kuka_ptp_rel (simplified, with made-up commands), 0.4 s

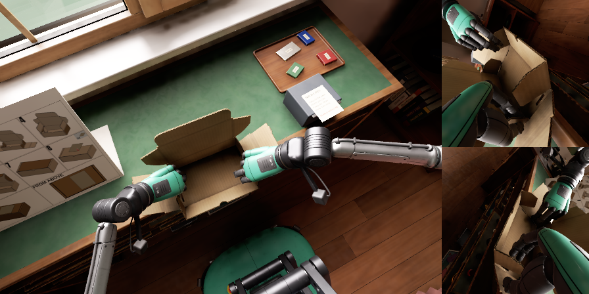R joints 29 52 -58 115 56 -44 -36, 387 -92 828, 27 -4 -96, 15 99 0, 34, tips 15 22 124, 24 71 125, 6 72 125, -9 40 66, -22 39 59. L joints 20 35 -34 93 71 -57 -89, 469 118 807, 43 -7 -90, 16 99 0, 0, tips 13 -37 124, 21 -49 125, 6 -50 125, -10 -43 56, -22 -42 51. Torso joints 326. Base. Camera 256 43 1476, 34 -12 -93, -45 -89 -5

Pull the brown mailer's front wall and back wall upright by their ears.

R: PTP_REL {A1 -0.06, A2 0.03, A3 0.00, A4 0.00, A5 -0.03, A6 0.07, A7 -0.03}
R: GRIP(30.2)
R: SET_thumb({thumb_x 0.4, thumb_y 4.1, thumb_z 0.0})
R: SET_index({index_x -1.4, index_y -3.6, index_z -0.1})
R: SET_middle({middle_x -1.0, middle_y -3.5, middle_z 0.0})
R: SET_ring({ring_x 0.0, ring_y -1.7, ring_z 0.8})
R: SET_little({little_x 0.9, little_y -1.0, little_z 1.0})
L: PTP_REL {A1 -0.04, A2 0.04, A3 0.01, A4 0.08, A5 -0.01, A6 0.01, A7 0.03}
L: SET_index({index_x 0.6, index_y -1.4, index_z 0.6})
